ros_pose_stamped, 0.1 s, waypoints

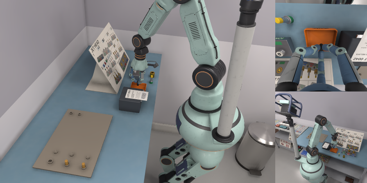R 310 -171 75, 1 0 -100, 50 87 0, 8, tips 0 -11 146, 10 6 146, -11 6 146. Base. Camera 209 908 807, 7 -80 -60, -99 -13 6
pose: {position: {x: 0.3104, y: -0.1709, z: 0.0745}, orientation: {x: 0.257, y: 0.966, z: 0.000, w: 0.004}}
gripper: {position: 0.0077}
thumb: {thumb_x: 0.0000, thumb_y: -0.0111, thumb_z: 0.1461}
index: {index_x: 0.0098, index_y: 0.0057, index_z: 0.1464}
middle: {middle_x: -0.0114, middle_y: 0.0065, middle_z: 0.1461}
base: {forward: 0.0000, left: 0.0000, turn_left: 0.000}

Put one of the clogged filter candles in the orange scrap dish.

pose: {position: {x: 0.3091, y: -0.1610, z: 0.0645}, orientation: {x: 0.250, y: 0.968, z: -0.003, w: 0.005}}
gripper: {position: 0.0000}
thumb: {thumb_x: 0.0000, thumb_y: -0.0065, thumb_z: 0.1444}
index: {index_x: 0.0032, index_y: 0.0020, index_z: 0.1430}
middle: {middle_x: -0.0049, middle_y: 0.0029, middle_z: 0.1433}
